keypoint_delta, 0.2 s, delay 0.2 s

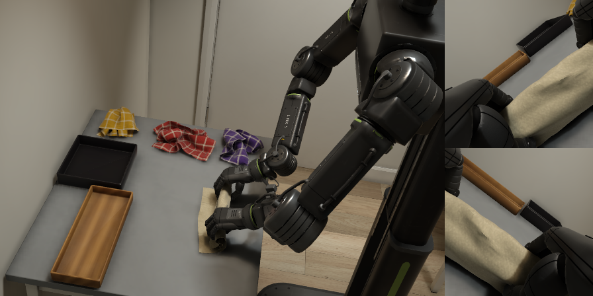R 117 1087 1117, -29 95 -9, -95 -28 13, 10, tips 12 25 104, 18 48 105, 4 46 104, -11 46 102, -24 44 91. L 101 1086 995, -26 95 16, 95 28 -14, 12, tips 13 -23 104, 18 -49 105, 3 -48 104, -11 -47 103, -23 -45 92. Base. Camera 1111, 7 63 77, 99 -11 0

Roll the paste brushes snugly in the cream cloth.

R484496502522502498539513496t501510497i500494498m500498500r500498499l500500500 L485497501517500498539512495t501488497i500506498m500502499r501504499l500500500 B500500500
